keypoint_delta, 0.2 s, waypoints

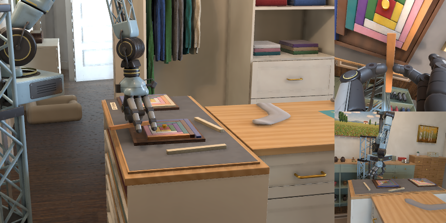R -124 501 1695, 3 100 -8, 48 -8 -87, 12, tips 0 -19 158, 30 106 171, 0 16 160, -30 106 171. Base. Camera 575, 0 26 97, 100 0 0

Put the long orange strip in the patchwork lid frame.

R501500513509499490509500520t500503498i500501500m500496498r500500500 B500500500
